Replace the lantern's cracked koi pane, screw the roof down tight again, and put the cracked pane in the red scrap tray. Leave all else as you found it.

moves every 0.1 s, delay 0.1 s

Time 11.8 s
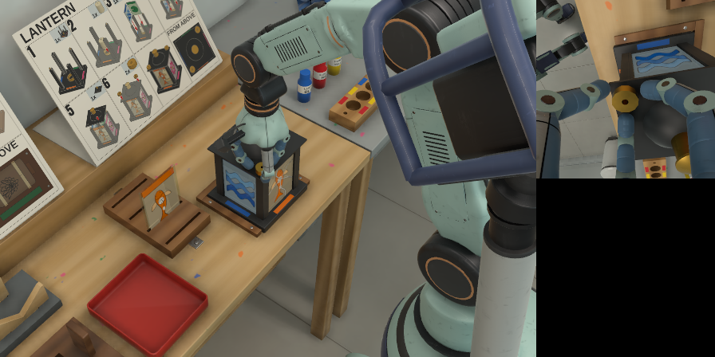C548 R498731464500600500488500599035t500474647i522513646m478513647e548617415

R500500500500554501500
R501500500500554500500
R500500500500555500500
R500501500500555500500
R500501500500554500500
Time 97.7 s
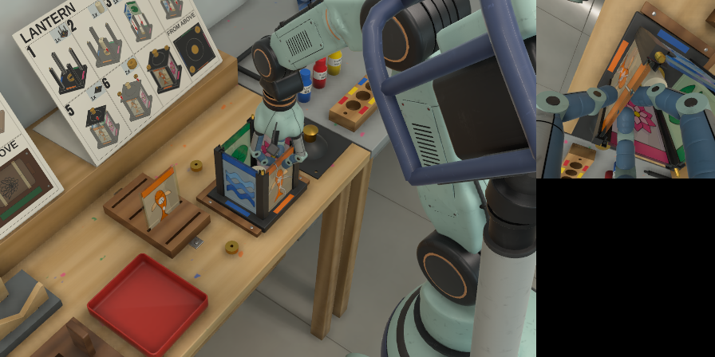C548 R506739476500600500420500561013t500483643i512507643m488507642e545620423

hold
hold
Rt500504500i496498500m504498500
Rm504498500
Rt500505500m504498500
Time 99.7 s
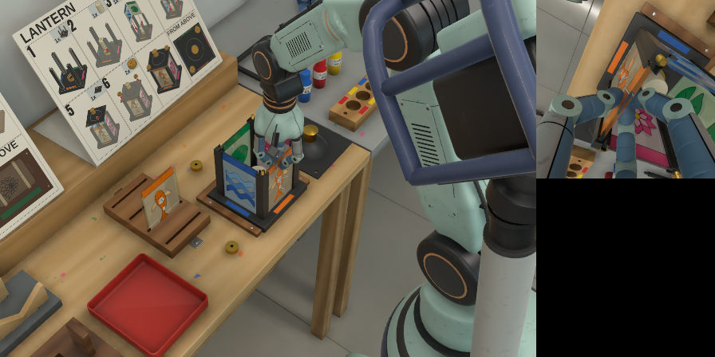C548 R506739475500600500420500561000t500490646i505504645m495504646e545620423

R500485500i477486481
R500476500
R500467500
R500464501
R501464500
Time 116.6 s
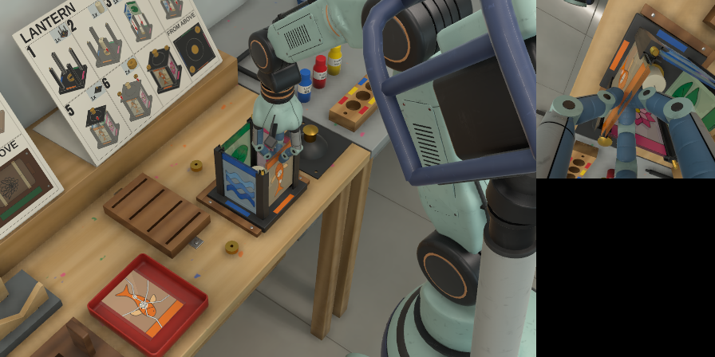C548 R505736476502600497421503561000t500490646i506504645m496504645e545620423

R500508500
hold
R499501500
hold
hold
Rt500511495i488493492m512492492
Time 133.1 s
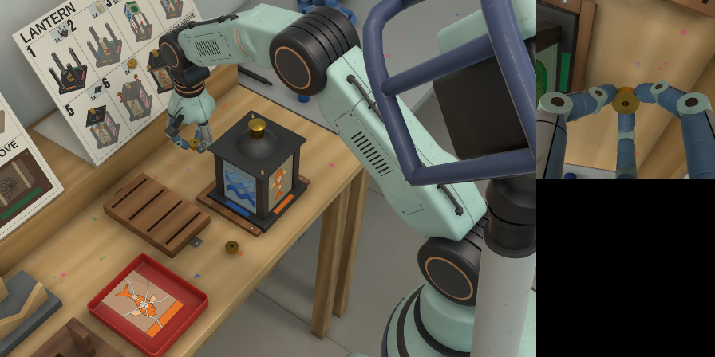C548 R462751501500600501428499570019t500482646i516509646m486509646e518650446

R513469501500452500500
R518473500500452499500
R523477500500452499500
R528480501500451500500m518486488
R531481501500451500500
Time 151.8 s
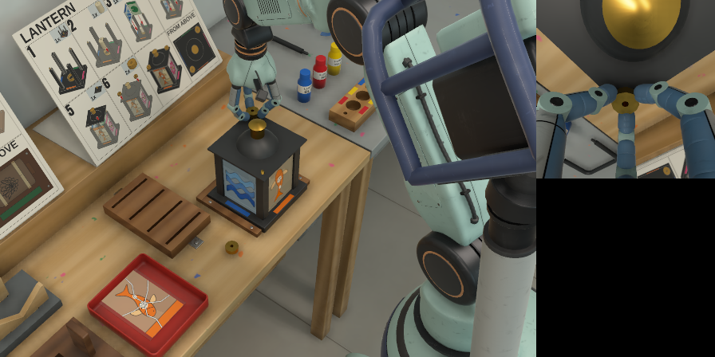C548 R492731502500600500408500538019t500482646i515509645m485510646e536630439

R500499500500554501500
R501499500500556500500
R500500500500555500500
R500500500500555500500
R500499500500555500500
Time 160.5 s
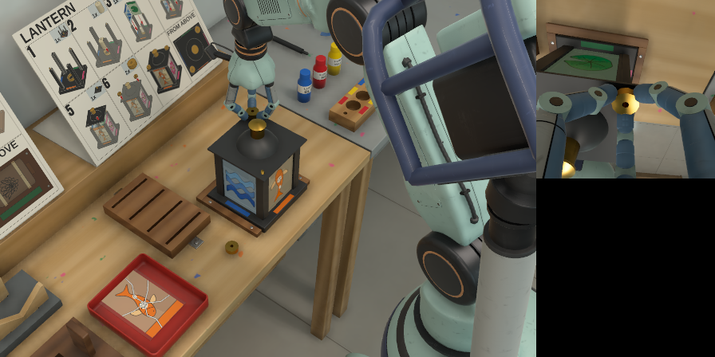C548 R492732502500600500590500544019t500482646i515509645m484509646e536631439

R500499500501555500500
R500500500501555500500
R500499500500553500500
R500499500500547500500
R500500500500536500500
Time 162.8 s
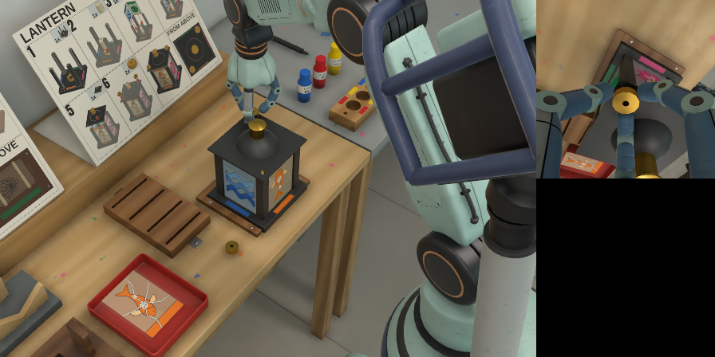C548 R492731503500600500587500451029t500477646i519511645m480511646e537630439

R500499499500446500500t500498501i502501501
R500499500500445500500m499501500
R500499501500445500500
R500500500500445500500
R500500500500445500500
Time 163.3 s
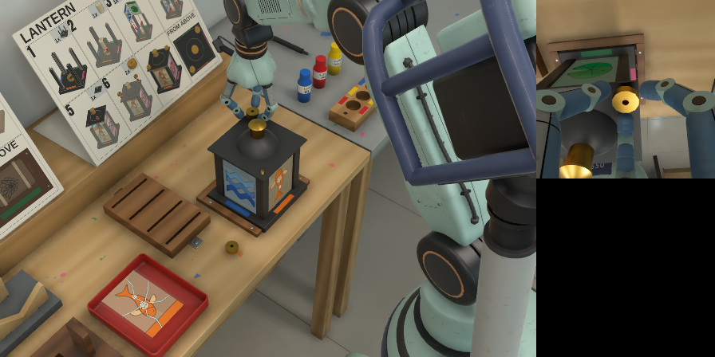C548 R492731503500600500592500540033t500475647i521512646m478513646e537630439

R500500500500446500500
R500500500500446500500
R500500500500445500500
R500500500500445499500
R500500500500445499500
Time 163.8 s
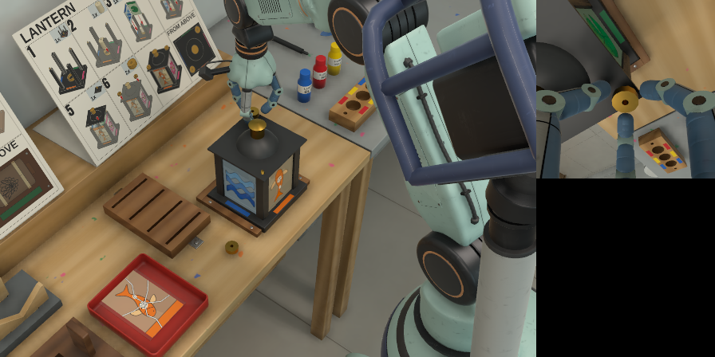C548 R492731502500600500511500599034t500475647i521512646m478513646e537630438

R500500500500445500500
R500500500499446500500
R500500500500445500500
R500500500500445500500
R500499500500446499500
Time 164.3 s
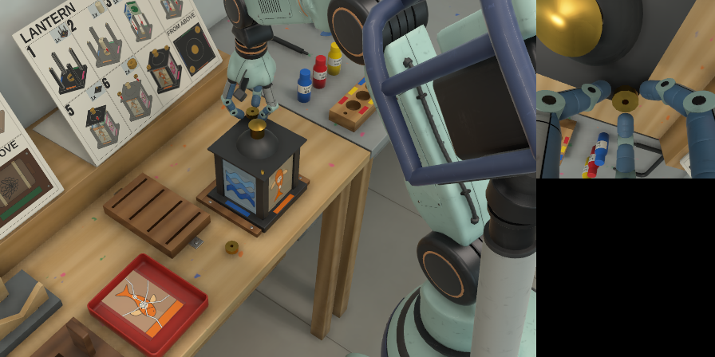C548 R492731502500600500419500559034t500475647i521512646m478513646e537630438

R500500500500445499500
R500500500500445500500
R500500500500446500500
R500500500500446500500
R500501500500445500500
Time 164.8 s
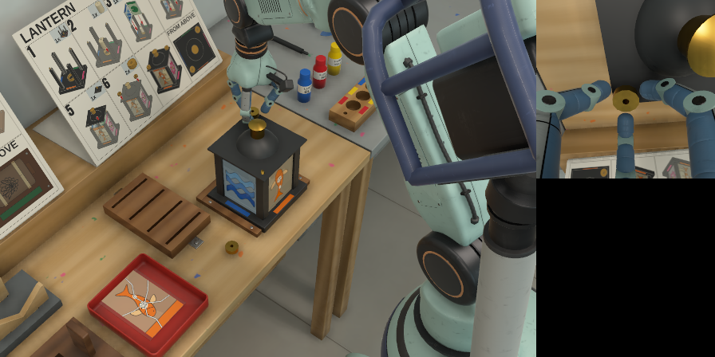C548 R492731502500600500413500451034t500475647i521512646m478513646e537630438

R500501500500445500500
R500501500500445499500
R500500500500445499500
R500500500500446500500
R500501500500454500500
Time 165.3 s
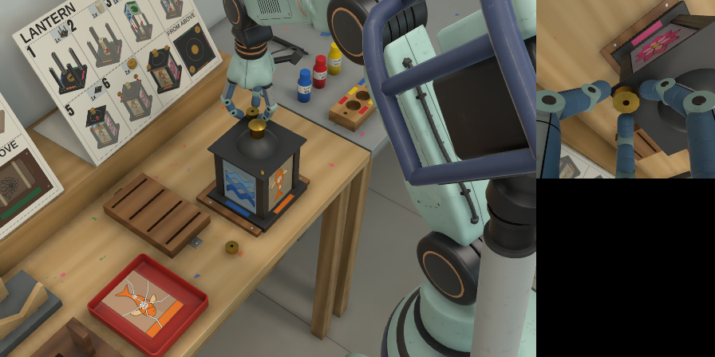C548 R492731502500600500488500401034t500475647i521512646m478513646e536630439

R500501500500465500500
R500500500500481500500
R500500500500494500500
hold
hold
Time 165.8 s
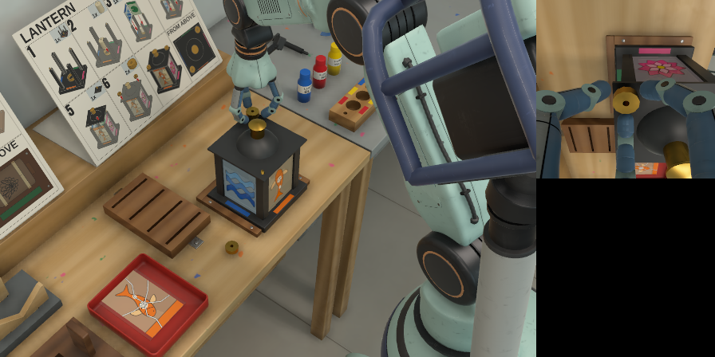C548 R492731503500600500540500408034t500475647i521512646m478513646e536630439

hold
hold
hold
R500501500
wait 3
Rt500505500i496498500m504498500
hold
Rt500506500i496498500m504498500
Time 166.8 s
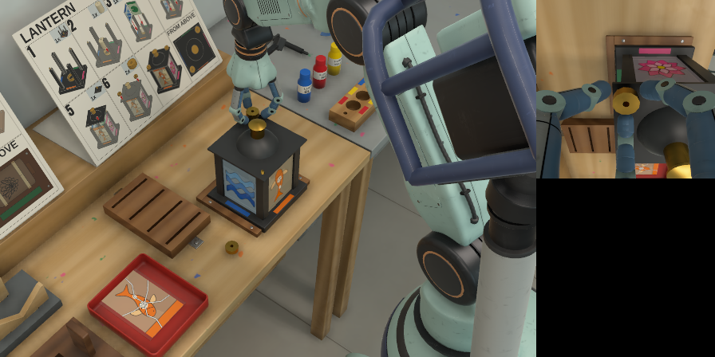C548 R492732502500600500540500408032t500476647i521512646m479512646e536630439

R500500500500501500500t500505500i496498500m504498500
Rt500505500i496498500m504498500
R500500500500503500500t500502499i499499499m501499499
R500500500500512500500t500508496i491495495m509495495
R500500500500524500500t500514492i483490490m516490490
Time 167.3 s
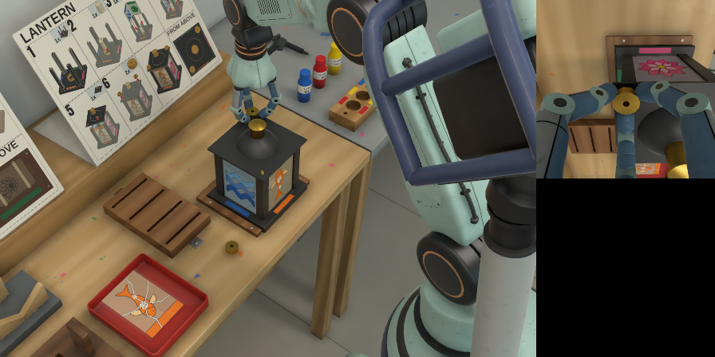C548 R492732503500600500535500406023t500482647i517510647m482511647e536630439

R500500500500537500500t500518491i478488487m521487488
R500499499500546500500t500517491m519487488
R501499499500549500500
R501499500500551500500
R500499500500552500500
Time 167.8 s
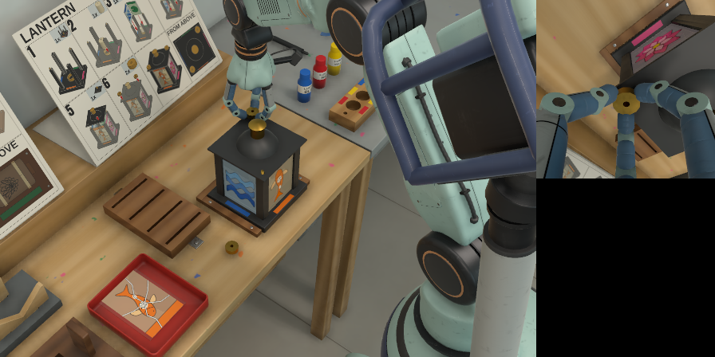C548 R492732503500600500459500409019t500483646i516509646m484509646e536631439

R500499499500551500500
R500499499500551500500
R500499500500551500500
R500499500500550500500
R500499500501551501500
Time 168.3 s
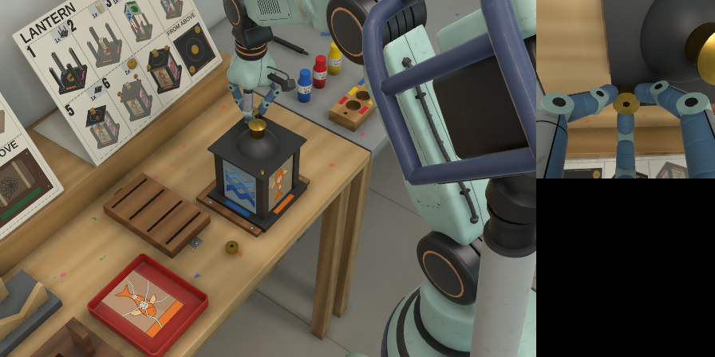C548 R492732503500600500401500483019t500483646i516509646m484509645e536631439

R499499500501551500500
R499499500500550500500
R499499500500546501500
R500499500500541501500
R499499500500541500500
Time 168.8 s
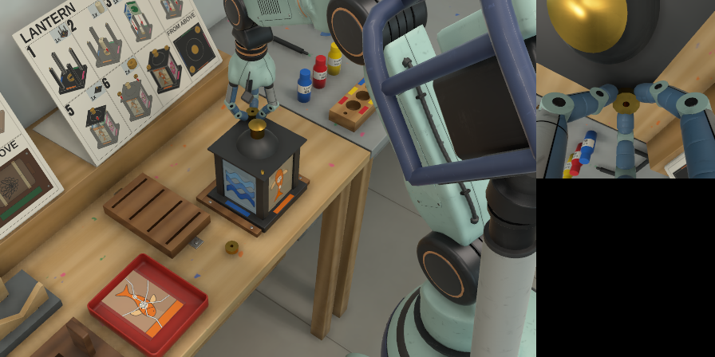C548 R492732502500600500422500562019t500483646i516509646m484509645e536630439

R499499500500540500500
R499499500500539500500
R499499501500537500500i480489488m519489489
R499499501501534500500
R500499501501532500500
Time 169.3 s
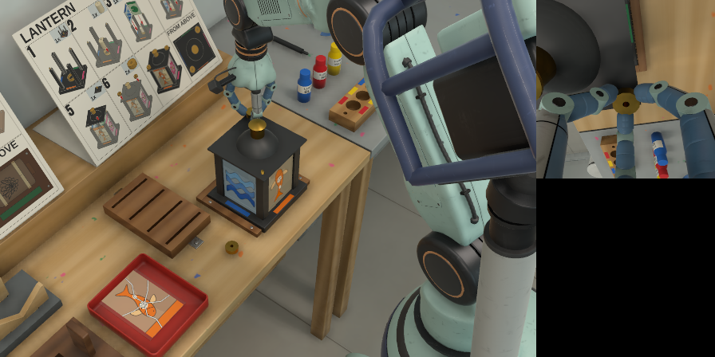C548 R492732502500600500491500600020t500483646i516509646m484509646e536631439

R500499501500530500500
R499499501500528500500
R499499501500526500500
R499499501501523501500i478491487
R499499501501514501500
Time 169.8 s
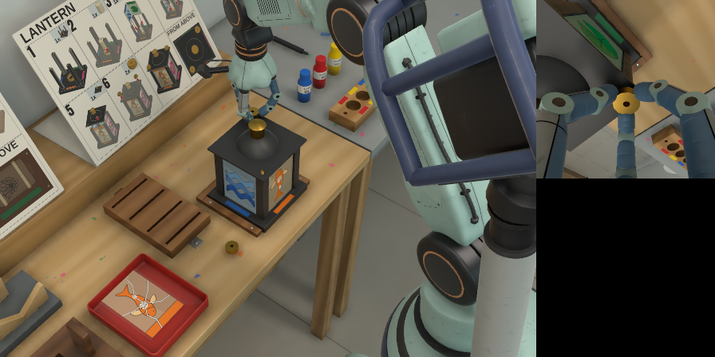C548 R492732502500600499540500592019t500483646i517508646m485510645e536631439

R500499501500505500500
Rm516487489
hold
R499499501500503500500i477493488m516486490
R499499502500519500500
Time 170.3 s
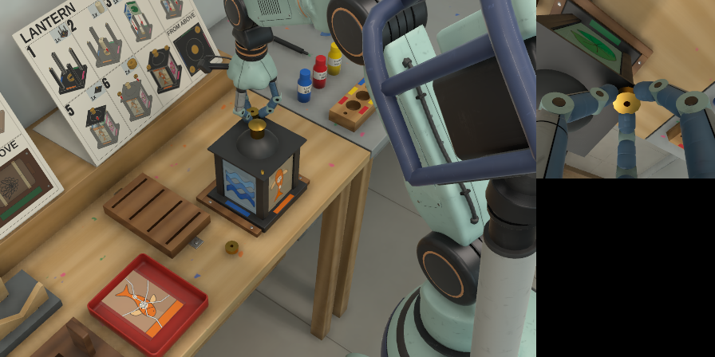C548 R492732502500600500551500586019t500483646i517507646m485510645e536630439

R499499502501533500500
R500499501501525500500
hold
R500499502i475494487m515487490
hold
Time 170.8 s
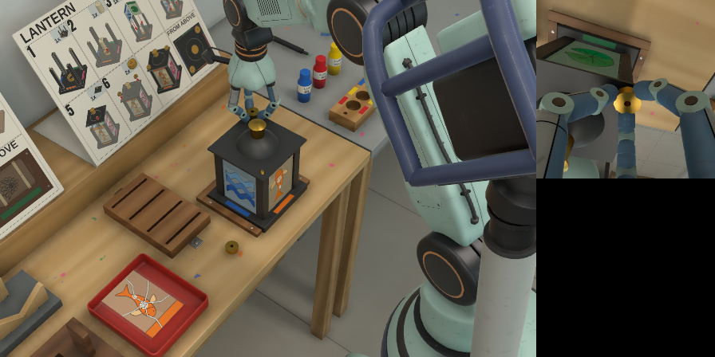C548 R492732502500600500577500564019t500483646i518507646m486510645e536630439

Rt500513494i481496491m512490493
Rt500504498i493498497m504496498
Rt500499500i501500500m499500500
Rt500497500i503502500m498501500
Rt500496500i505503500m497502500
Rt500492500i506506501m493504500
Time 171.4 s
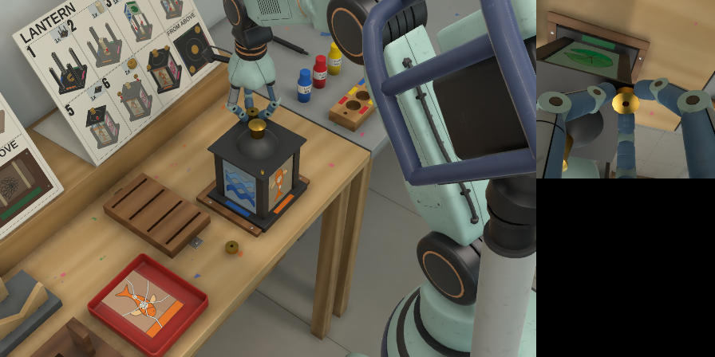C548 R492732502500600500577500564025t500479647i520508646m483511646e536630439

Ri503505500
Rt500496500m496501500
hold
Ri500501500
R500499500
R500494500
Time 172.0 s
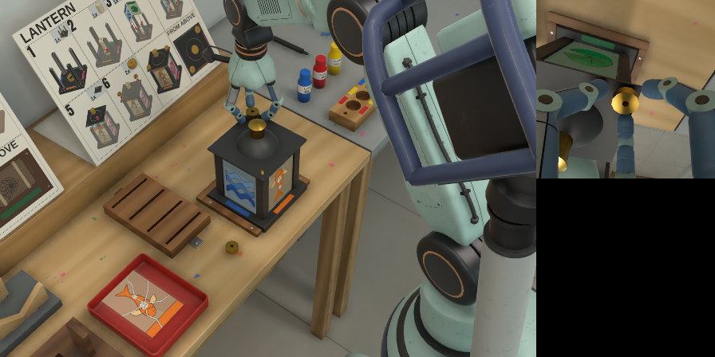C548 R492732502500600500577500564038t500473647i523513646m477513646e536630439

R500486499500499500500
R499474496500493500500
R498465491500486500500
R496466479500479500500
R494472467500473500500
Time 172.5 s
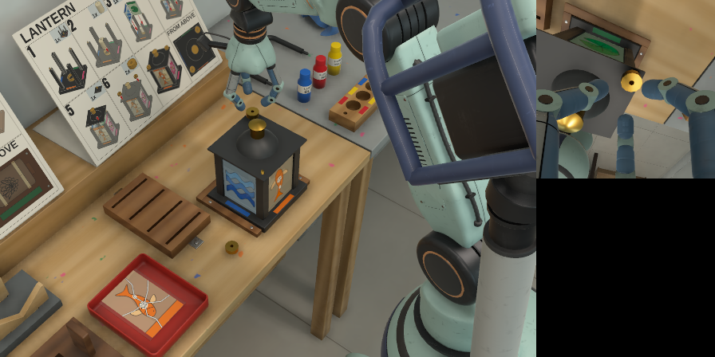C548 R492719499500600500567500575038t500473647i523513646m477513646e539627435

R492484457499468500500
R491495452499464499500
R490503451500460499500
R491509451499458500500
R491517453499457500500
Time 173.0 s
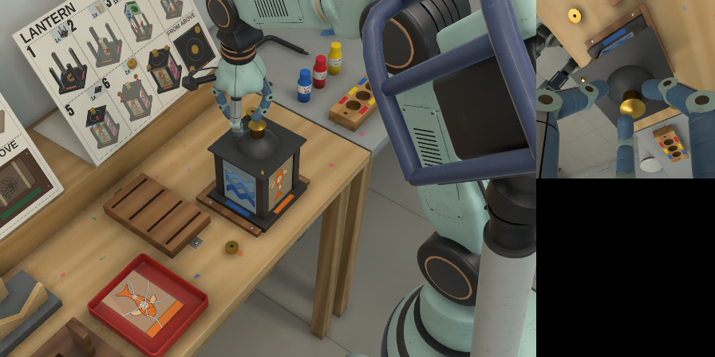C548 R488714475500600501505499600038t500473647i523513646m477513646e544619419

R492524457499457500500
R493531462499457500500
R494537467499457500500
R495542475499459500500
R496546480499460500500
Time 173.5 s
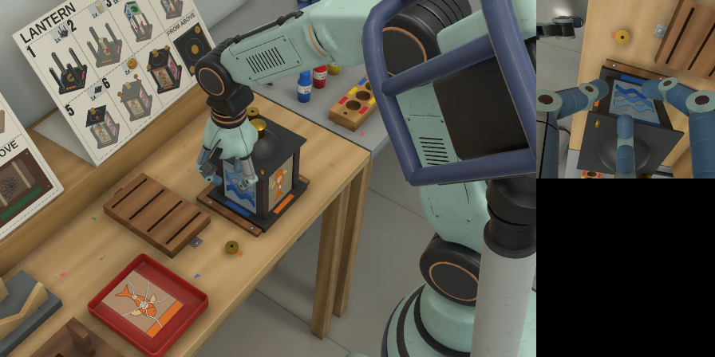C548 R484731453500600500430500571038t500473647i523513646m477513646e544618414

R497548485500463500500
R498549489500466500500
R499546494499472501500
R500541497499478501500
R500529499500486500500
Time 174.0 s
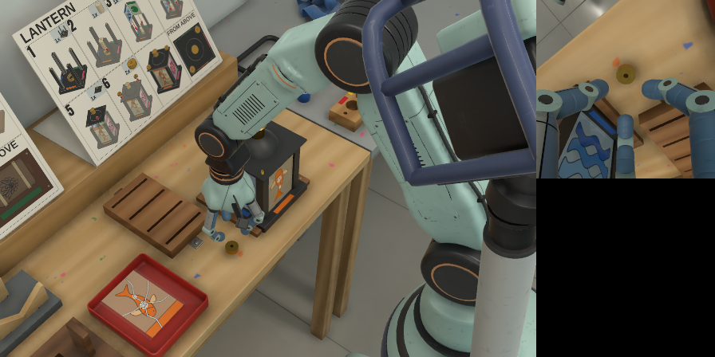C548 R483757447500600500401500516038t500473647i523513646m477513646e531625419

R500518499501493500500
R500508499500497501500
hold
R501500500500500500500
hold
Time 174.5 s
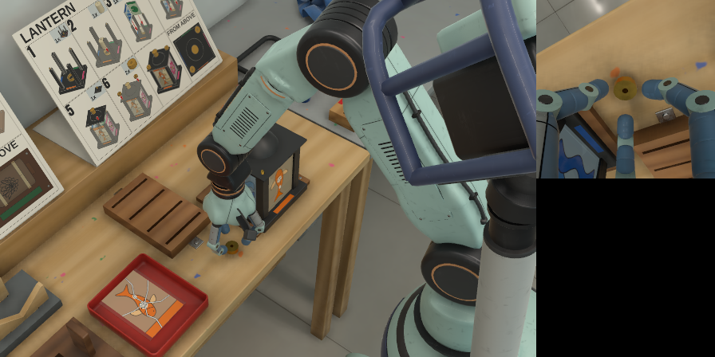C548 R483764446500600500400500505038t500473647i523513646m477513646e526630422

hold
R500504500
R500508500
R499510500
R500511500
R500509500
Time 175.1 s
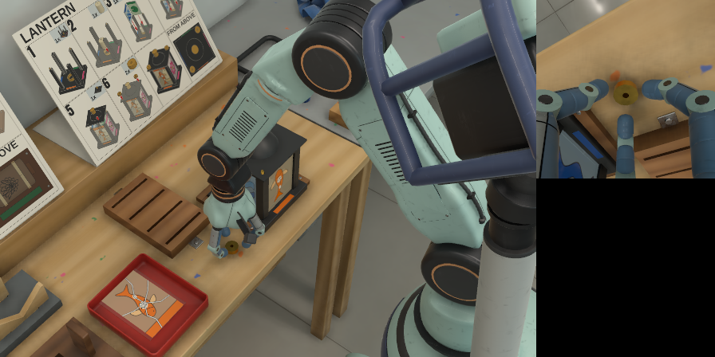C548 R483767446500600500400500505038t500473647i523513646m477513646e524631423

R500507500
R500505500
hold
hold
hold
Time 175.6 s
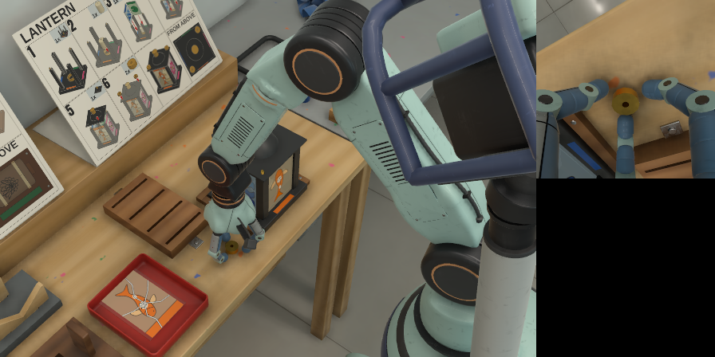C548 R483770446500600500400500505038t500473647i523513646m477513646e522633424

Rt500505500i497498500m504498500
hold
Rt500505500i496498500
Rt500505500i496498500m504498500
Rt500505500
Rt500505500i496498500m504498500
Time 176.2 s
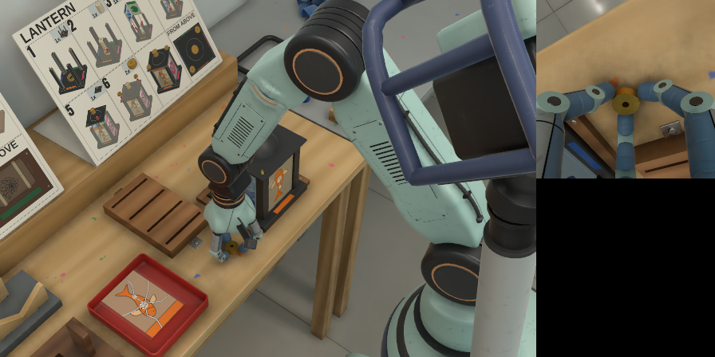C548 R483770446500600500400500505026t500480647i519511646m481511646e522633424

Rt500505500i496498500m504498500
Rt500503499i497498499m503498499
Rt500509495i490494494m510494494
Rt500514492i483490489m517490489
R500497500t500516491i481489488m519488488
R500490500500499500500i482490490
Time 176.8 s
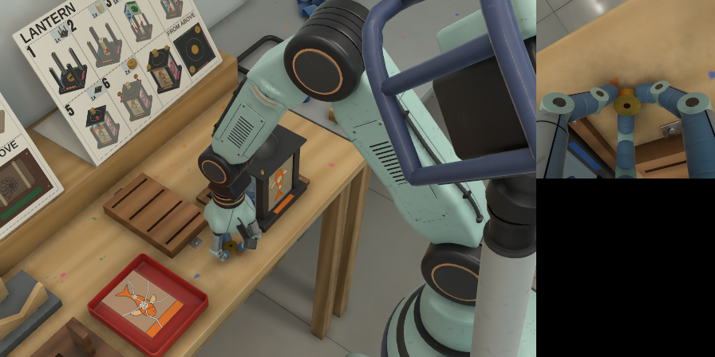C548 R483770446500600500400500505020t500483646i516509646m484510646e522633424

R500480500500494500500t500514493
R501469501500486500500
R502459502500477500500
R503453504500468500500
R506451507500461500500
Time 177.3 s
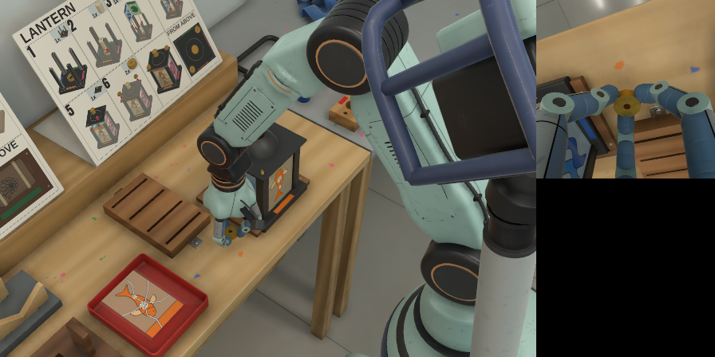C548 R484754447500600500402500478019t500484646i516509645m484510646e534624418

R509451510500458499500
R512455514500458499500
R516458520500458499500
R520465524500462499500
R522474526500470499500
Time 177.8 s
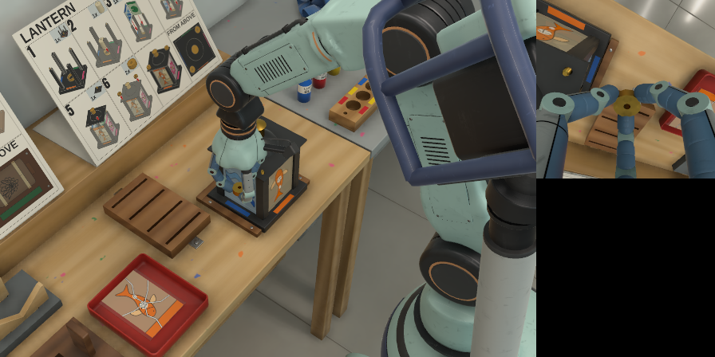C548 R489731454500600500441500419019t500484646i516509645m484510646e546617413

R519483523500479500500
R514490516500487500500
R508495509501494499500
R503498503501498499500i482491490
hold
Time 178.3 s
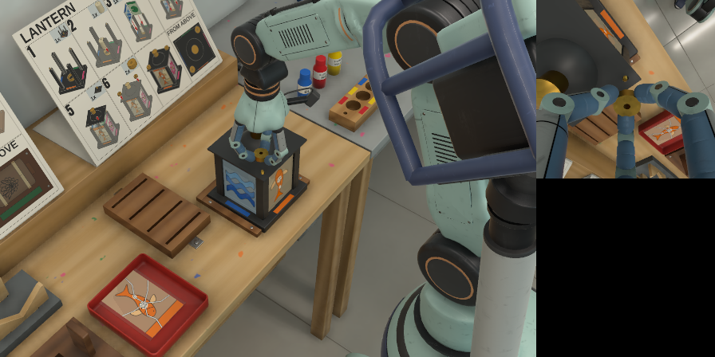C548 R498722464500600500473500404019t500484646i516509645m484510646e551615412

hold
R500507501
R500514501
R500518501
R501519500
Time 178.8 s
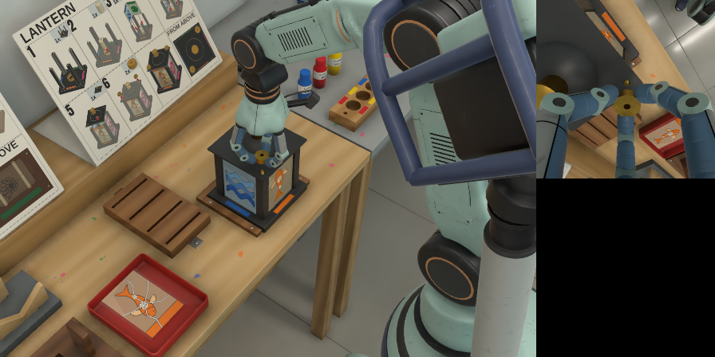C548 R498725464500600500473500404019t500484646i516509645m484510646e550616413

R501515500
R500508500500502500500
R500504499500514500500
R500501500500528501500
R500501500500541500500i481492490m519488489
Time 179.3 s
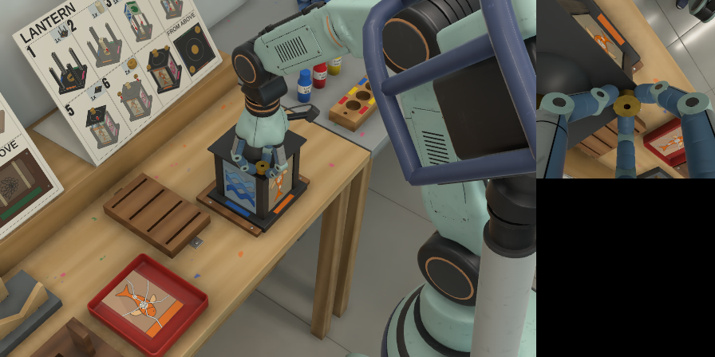C548 R498731464500600500465500406019t500484646i516509645m484510646e547617415

R500501499500550500500
R500501499500553500500
R500501499500554500500
R500501500500554500500
R500501500500555500500
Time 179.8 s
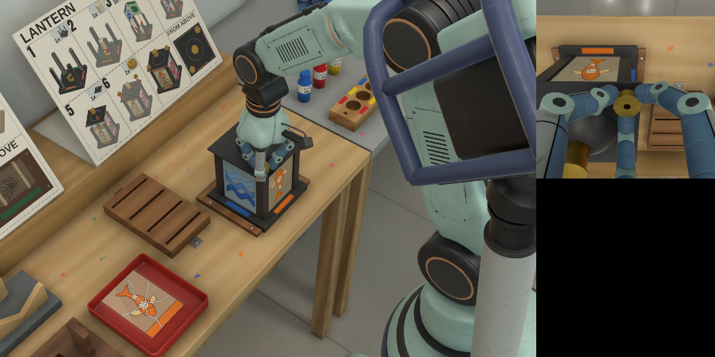C548 R499732464500600500404500470019t500484646i516509645m484510646e548617415

R499501500500554500500
R499501500500554500500
R499501500500555500500
R499501500500554501500
R499501500500554501500
